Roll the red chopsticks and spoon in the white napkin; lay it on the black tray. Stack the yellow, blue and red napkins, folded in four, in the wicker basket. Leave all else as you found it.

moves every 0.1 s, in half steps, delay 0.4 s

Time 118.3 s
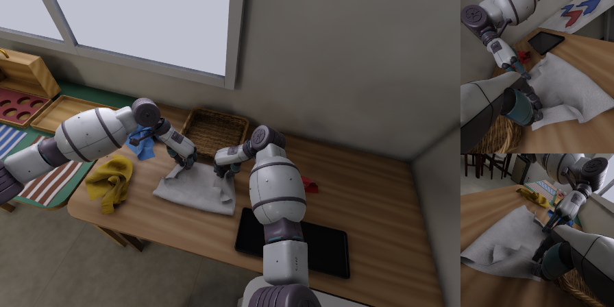C554 R513688361500600500404500527002t522547654i530574655m506566655e536632248 L469689373500600500404500527000t522450654i530427655m506437655e352641323

R504508500t501515495i500490497m501493497
R503500498 L498500501m501507497
R501490494 L496490498
R500482493 L497482495
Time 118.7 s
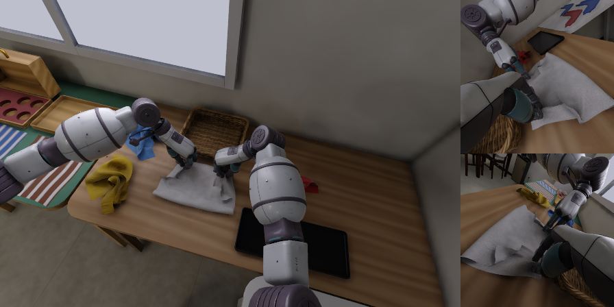C554 R513688361500600500404500527000t522551653i530573654m506564655e536632248 L469689373500600500404500527000t522449654i530430654m506437655e352641323

R499476491 L498476492
R499476491 L498474492
R499478494 L499476494
R499478494 L499478494
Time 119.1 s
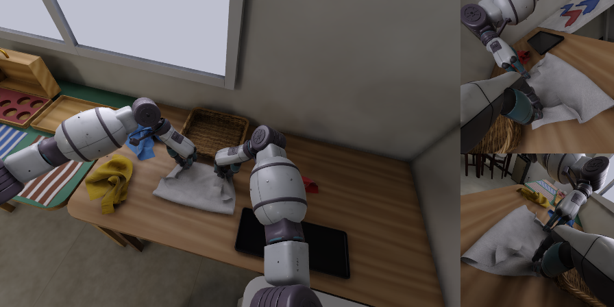C554 R513688361500600500404500527000t523553653i530571654m506564655e537632248 L469688373499600500404499527000t522449654i530431654m505438655e352641323

R499480494 L499480494
R500488496 L498486497
hold
R500500500
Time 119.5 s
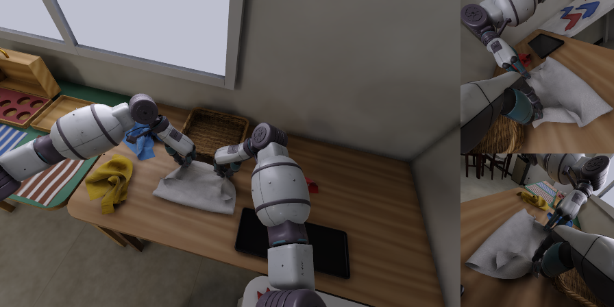C554 R513683359500600500404500527000t523553653i530571654m506564655e539631246 L468683371499600500404499527000t522449654i530431654m505438655e351639324

hold
R500498500 L499500498
R498490492 L499490491
R493480485 L497480483
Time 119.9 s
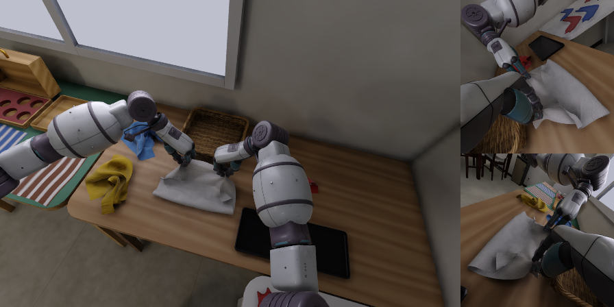C554 R512680358500600500404500527000t523553653i530571654m506564655e540631245 L468680370499600500404499527000t522449654i530431654m505438655e350638324

R493474481 L495474480
R494474478 L494474478499500498500
R492474475498500501500 L493472476
R490472473 L493472474
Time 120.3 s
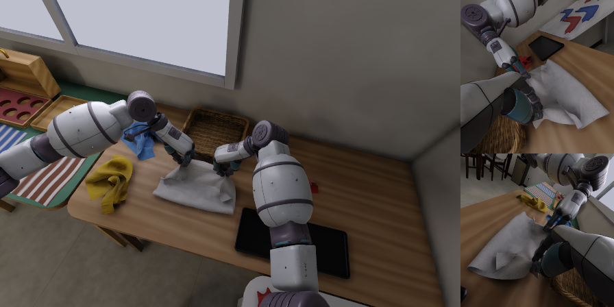C554 R512679358500600500404500527000t523553653i530571654m506564655e540631245 L468679370499600500404499527000t522449654i530431654m505438655e350638324

R492470472e521494477 L493472469
R493472469e523494476 L492474467
R491472466e522496475 L490472469
R491474466 L489474467
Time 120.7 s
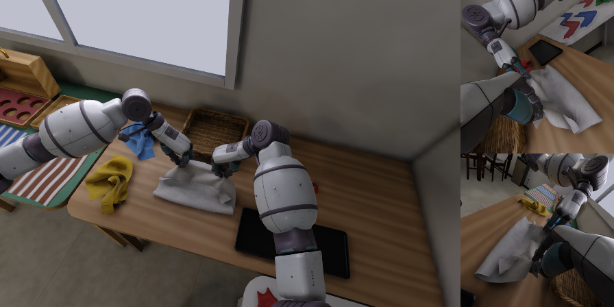C554 R510673353500600500404500527000t523553653i530571654m506564655e544631241 L467673365500600500404500527000t522449654i530431654m505438655e346637324

R489476467 L491476466
R491480466 L491480466
R492482467 L490480469e481490500
R493484469 L491482470
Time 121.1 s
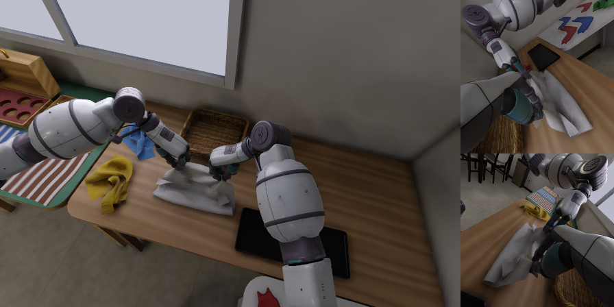C554 R509667347500600500404500527000t523553653i530571654m506564655e548630236 L465668359500600500404500527000t522449654i530431654m505438655e342636324

R492486472 L492484472
R493488474 L492488475
R497492483 L495494484
L499498494
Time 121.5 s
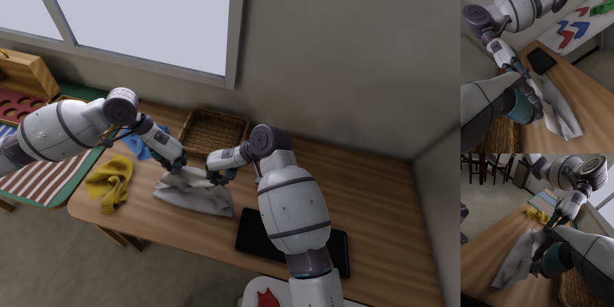C554 R506662340500600500404500527000t523553653i530571654m506564655e552630230 L463663351500600500404500527000t522449654i530431654m505438655e338635323

hold
hold
hold
hold
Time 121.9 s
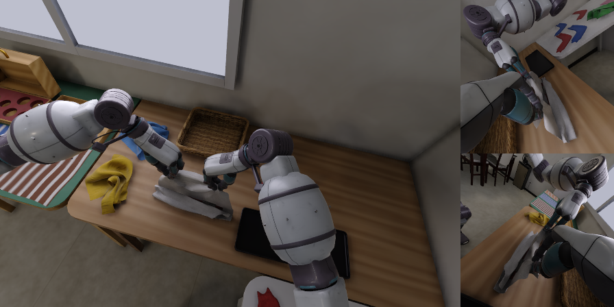C554 R505660334500600500404500527000t523553653i530571654m506564655e554630227 L462660346500600500404500527000t522449654i530431654m505438655e335634323

R495498484506500499500 L496496486508500498500
R490496473514500496500 L492494472514500496500
R490496464518500496500 L490494464517500494500
R491496463518500496500 L490496464518500496500
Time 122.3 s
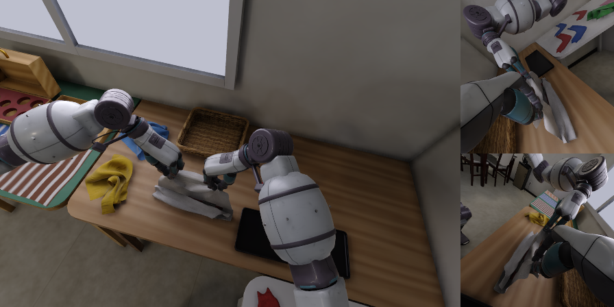C554 R505660335500600499404500527000t523553653i530571654m506564655e554630227 L462660346500600500404500527000t522449654i530431654m505438655e336634323

R491500463518500496500 L491500466518500496500
R491502466518500496500 L492502467518500496500
R491508466520500495500e520510441 L491506466519500493500
R490512464523500495500e518510437 L490510464522502494500
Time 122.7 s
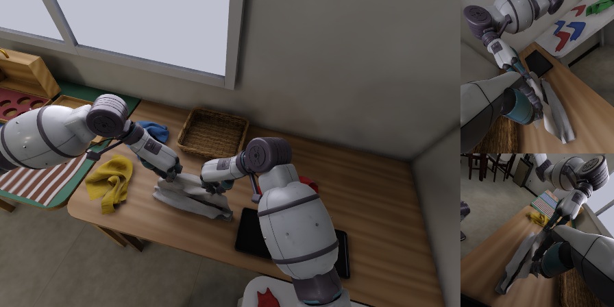C554 R504659330502600508404500527000t523553653i530571654m506564655e557632220 L461659342503600508404500527000t522449654i530431654m505438655e331634321

R490522464523498495500 L487522463524500493500
R490528464525498494500 L490530464524500493500
R491536466525500494500m500494497 L491538466524500493500
R492538467525500494500 L492538467526500493500
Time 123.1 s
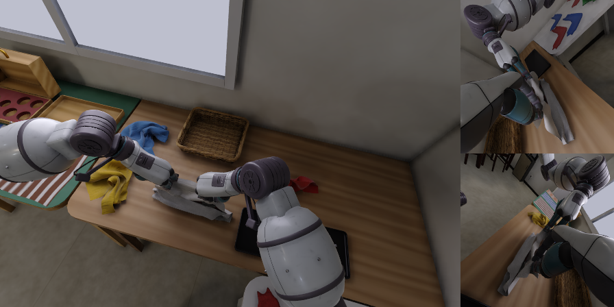C554 R502660324507597522404500527000t523553653i530571654m506564655e561635208 L459659336506597522404500527000t522449654i530431654m505438655e325635319

R493538469525500494500 L491536470526500493500
R491536470525500494500 L491536470524500493500
R492534472525500494500 L492536475524500493500
R494536475524500493500 L493536476522500494500
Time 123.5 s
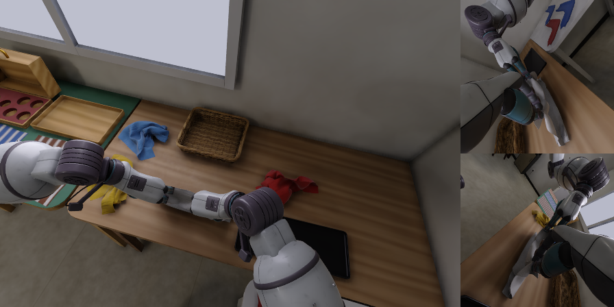C554 R500665317511592538404500527000t523553653i530571654m506564655e563639193 L457665329511592538404500527000t522449654i530431654m506438655e318638313

R495534480522500494500 L495532480522500494500
R495532484520500495500 L495532484522500494500i499509497
R495532489520500495500 L497532488520500495500
R498530492520500495500 L496530490518500496500
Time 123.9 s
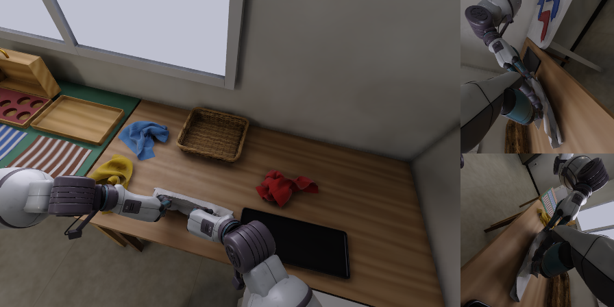C554 R498672311515583554404500527000t523553653i530572654m506564655e563643179 L455672324515583554404500527000t522449654i530431654m506438655e312644306

R500528493518500496500 L499528494517500494500
R499526494517500497500 L500524496517500494500e489518474
R498516497 L498516497
R499506498503500498500 L499506498504500500500
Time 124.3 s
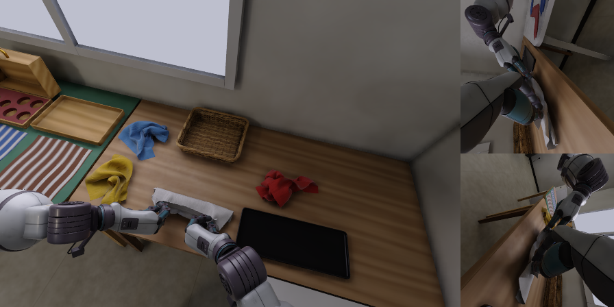C554 R497679308518573566404500527000t523553653i530572654m506564655e562646168 L455679321519573566404500527000t522449654i530431654m506438655e308650299

hold
hold
hold
R500500496508500498500 L498502497508500498500
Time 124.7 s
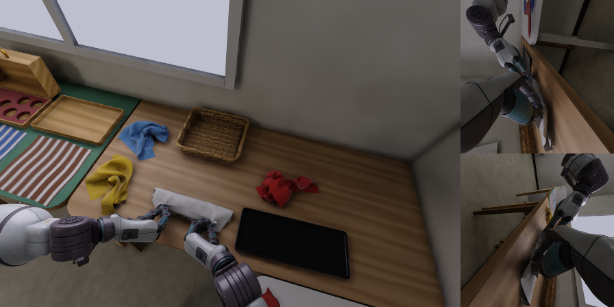C554 R497683307520565574404500527000t523553653i530572654m506564655e560649162 L454683320521564573404500528000t522449654i530431654m506438655e306654293

R499502491516500495500 L498502492516498495500
R497504488518500496500 L496504486518498496500
R499504487518502496500 L496502486518500496500
R499506487518502496500 L495504489518500496500
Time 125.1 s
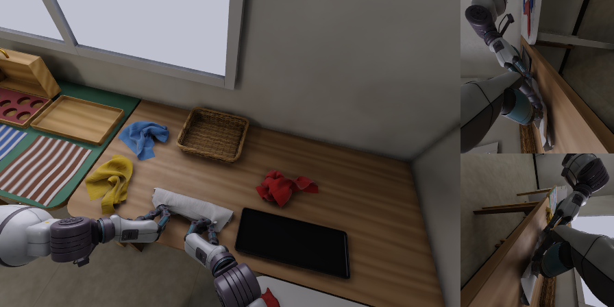C554 R497683307521564574404500527000t523553653i530572654m506564655e560649162 L454683320521564574404500528000t522449654i530431654m506438655e306654293

R497506488518500496500 L496504490517500494500
R499502494512500497500 L499502494511498495500
hold
hold
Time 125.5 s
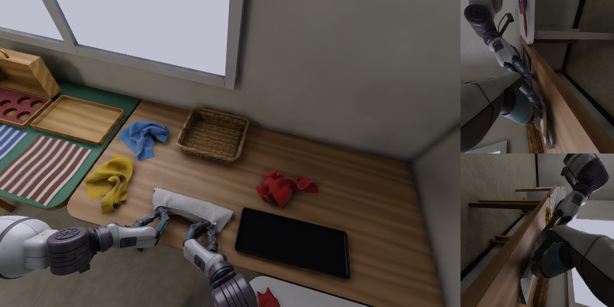C554 R497683306523555581404500527000t523553653i530572654m506564655e558650155 L454684318523554581404500527000t522449654i530431654m506438655e304658287

hold
Rt500513495
Rt500508497i499494498m500498498 Lt501490496i500505498m500502498
Rt499496499i500500499m500507499 Lt500502498i500498499m500492499
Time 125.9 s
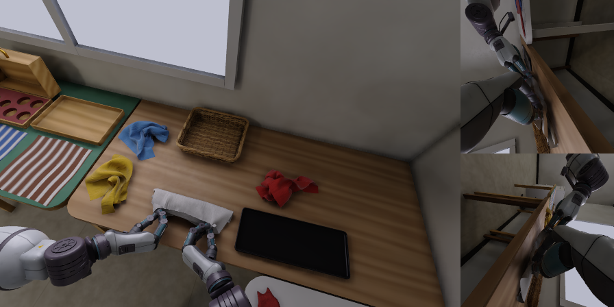C554 R497684304524547585404499527000t523553653i530572654m506564655e556652151 L453684317524547585404500527000t522449654i530431655m506438655e303661283

Rt499487500i500505500m500513499 Lt500511500i500493500m500485500
Rt499485500i500506500m500514500 Lt499514500i500492500m501485500
Rt499488501i500506501 Li500493501
Rm500503501 Lt500505500m500497500
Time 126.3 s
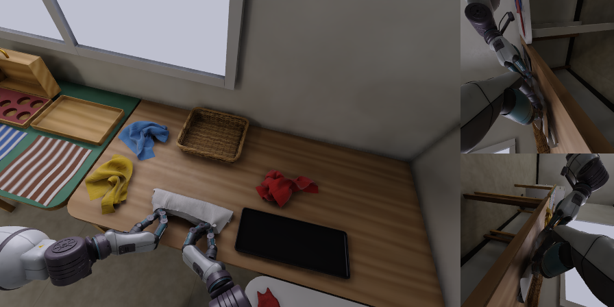C554 R497684304524547585404499527000t523553653i530572654m506564655e556652151 L453684317523547585404500526000t522449654i530431654m505438655e303661283

Rt500499500 Li500499500
hold
hold
hold
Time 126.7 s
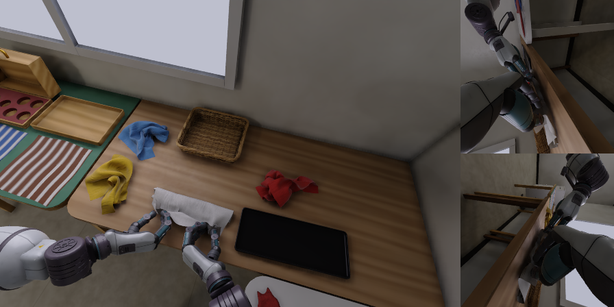C554 R497684304524547585404499527017t521539653i530577654m506578654e556652151 L453684317523547585404500526017t521461653i530423654m506423654e303661283

hold
hold
hold
R494500475497500499500t500496500i500503500m500503500 L492500475497502502500t500503500i500496500m500496500
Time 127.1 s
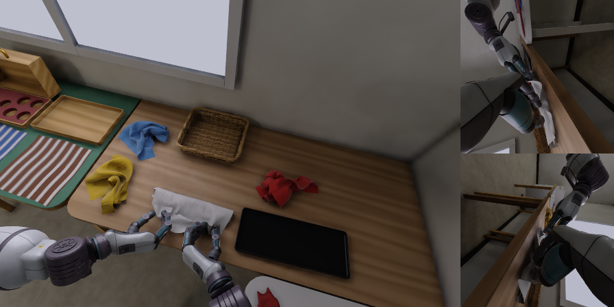C554 R497684304524547585404499527019t521538653i530578655m506578655e556652151 L453684317523547585404500526019t521462653i530422654m506422654e303661283

R490498452493500500500t500493500i500507500m500507500 L483498454492502502500t500507500i500493500m500493500
R491494459487502506500t500491500i500508500m500509500 L485494460487498501500t500509500i500492500m500491500
R497492480484506512500i500506500 L491492482480494498500t500506500
R502490496482510516500 L496490498476492496500
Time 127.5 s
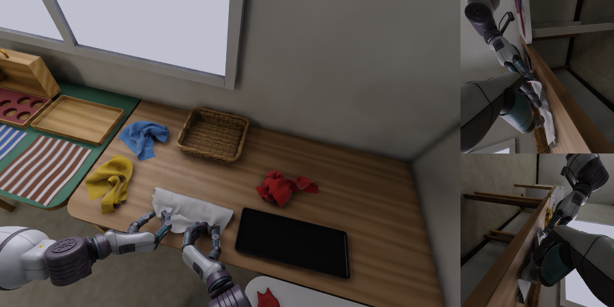C554 R497684304524547585404500527019t521538653i530578655m506578655e556652151 L453684316523547585404500526019t521462653i530422654m506422654e303661283

R503488501480510517500 L497488502475490497500
R502482499480510517500 L497482499475490497500
R501478497478510518500 L496478498472490496500
R502478499477510519500 L496478500472488496500
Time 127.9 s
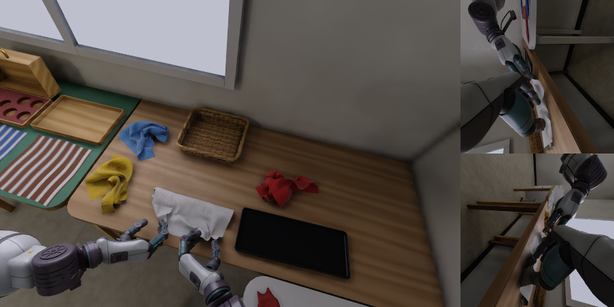C554 R495683297523556579405497530036t521530653i530586655m506587655e557650146 L450683309522557579403503525036t521470653i530414654m506413655e301660282

R504476502477510519500 L498476504469488496500
R505478504475512517500 L498480504469488496500
R505480504475516517500 L499480506470486497500e511490521
R503482505477518516500 L499482506471482499500
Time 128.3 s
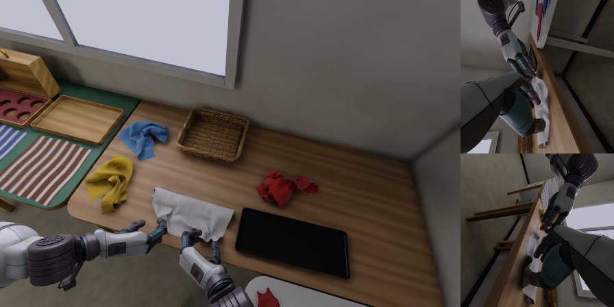C554 R495680296521570568408490538037t521529653i530587655m506587655e557649150 L450680309518570569402510516037t521470653i530414654m506413655e303659284

R504482507476520515500 L500482507472480501500
R505482509476522515500 L502484511472478501500
R505484511478522514500 L501484513474478500500
R505486511477522512500 L501484513475478501500
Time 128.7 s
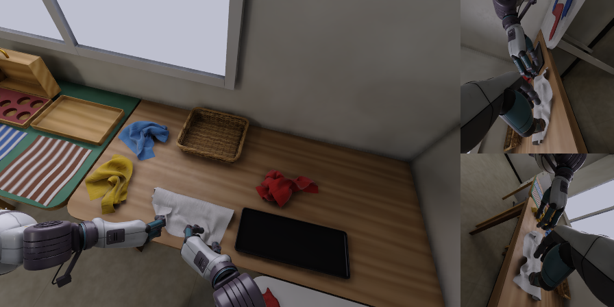C554 R496676296516583553414485549037t521529653i530587655m506587655e559649156 L449676309514583553401515503037t521470653i530414654m506413655e304657288

R506484513477520512500 L501484513475478501500
R507484515479520511500 L504486514475480501500
R507488515481520512500 L502488515477482500500
R507488515481518512500 L503488517479482501500
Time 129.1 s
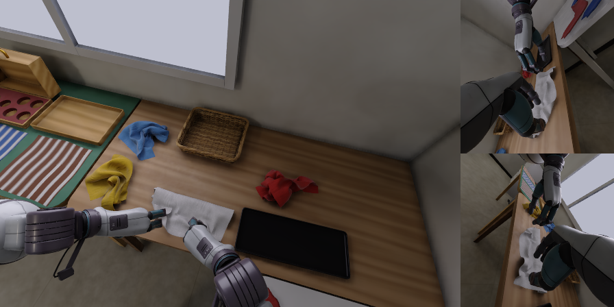C554 R497673297514592536425486564037t521529653i530587655m506587655e558651163 L449673310507592537402514485037t521470653i530414654m506413655e310659291

R507488515481518512500 L503490517479482501500
R508490516482516509500 L503490517479482501500
R508492516484516508500 L504492514481484500500
R505492516485516509500 L503492517481486500500
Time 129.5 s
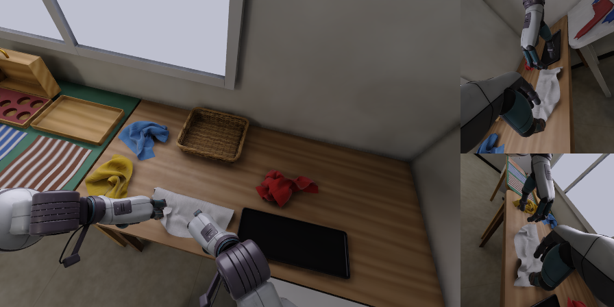C554 R498670299509598519436491577037t521529653i530587655m506587655e557653172 L449670313502598521405509469037t521470653i530414654m506413655e316661294

R506492513485514509500 L503492517484486501500
R504494510 L504494510491490501500
hold
R502500499500502500500 L500500500500500500500
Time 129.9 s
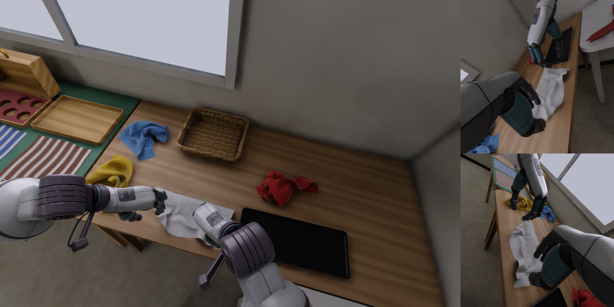C554 R499668302504600506446497584037t521529653i530587655m506587655e556653181 L450668315500600507410503456037t521470653i530414654m506413655e322662296

hold
R500500500
R499500503t500498500i500502500m500501499 L501500502t500502500i500498500m500499500
R500500512500504500500t500495500i500505500m500505499 L510500508500494500500t500506500i500494500m500495500
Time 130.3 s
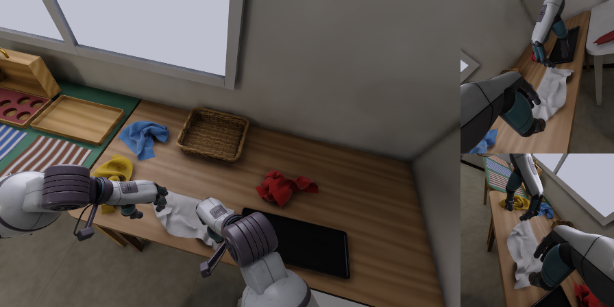C554 R500667303500600500451500587037t521529653i530587655m506587655e556653185 L450668317500600500413500451037t521470653i530414654m506413655e325663297

R501502521500510500500t500492500i500508500m500508500 L519500516500490500500t500509500i500491500m500492500
R502502527500514500500t500490500i500510500m500510500 L525502522500486500500t500511500i500490500m500489500
R502502529500514500500t500489500i500511500m500511500 L526504524500486500500t500511500i500489500m500489500
R501504528499514498500t500489500i500511500m500511500 L527504521500486500500t500511500i500490500m500489500
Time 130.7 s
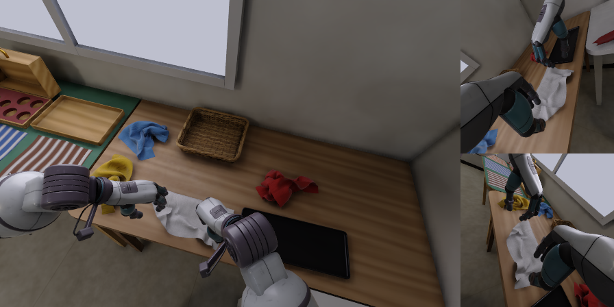C554 R500667303500600500452500587039t521528653i530588655m506588654e556653185 L450667317500600500413500451038t521471653i530413654m506412655e325662297

R501506528499516498500 L526504519500484500500i500493500
R501508528502516499500 L526508519500482500500
R501508528502516499500 L529508520500482500500
R500512526500518500500 L529510520500482500500
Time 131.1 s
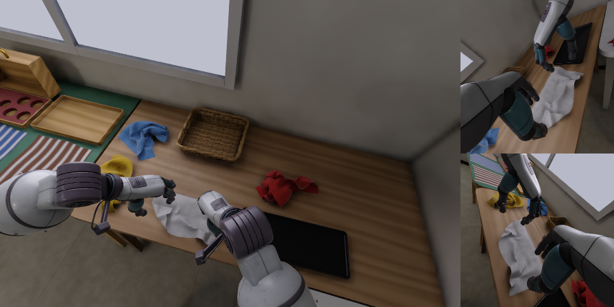C554 R500668309500600500460500592063t521517653i530600655m506600654e554654189 L456668322500600500418500443063t521484653i530400654m505400655e331665298

R500512526500520500500 L528512518502482499500
R500514523502518499500 L525516518502482499500
R499514522502518499500 L523516514500482500500
R500518519500516500500 L522518512501484502500
